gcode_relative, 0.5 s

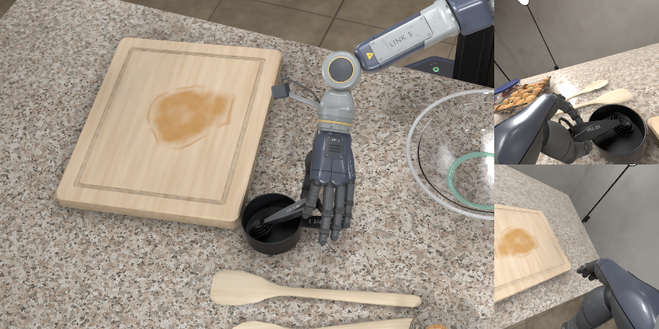R 592 2 256, 0 0 -100, 100 0 0, 96, tips 15 -12 123, 21 106 124, 4 106 125, -13 107 122, -28 104 102. L 634 557 68, 37 12 -92, -28 -93 -24, 65, tips 20 -22 126, 22 -65 126, 4 -139 114, -15 -134 108, -34 -117 93. Camera 905 1315 1264, -14 -59 -80, -93 36 -11

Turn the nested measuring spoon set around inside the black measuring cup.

T2 G91 G1 X1.4 Y-1.3 Z-4.2 A1.4 B-3.1 C-1.2 S50.4
